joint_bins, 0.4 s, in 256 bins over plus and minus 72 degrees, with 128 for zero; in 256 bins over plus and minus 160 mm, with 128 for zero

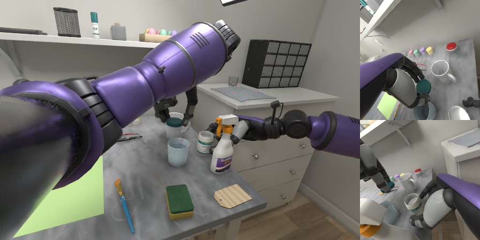R joints 39 43 -51 106 40 -32 81, 805 -112 45, 11 82 -56, 99 -13 0, 49, tips 26 30 217, 26 134 219, 11 76 130, -17 70 116, -37 68 104. L joints 73 2 -62 79 21 -117 92, 861 36 153, 1 1 -100, -74 -67 -1, 60, tips 26 -36 218, 41 -123 219, 11 -123 219, -18 -74 98, -39 -74 89. Torso joints 406. Camera 235 287 435, 84 -37 -39, -38 -92 6

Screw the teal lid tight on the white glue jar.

130 127 126 127 130 128 126 75 128 128 128 128 128 128 128 128 128 128 128 128 128 128 128 141 118 108 117 150 131 150 69 128 128 128 128 128 128 128 128 128 128 128 128 128 128 128 127
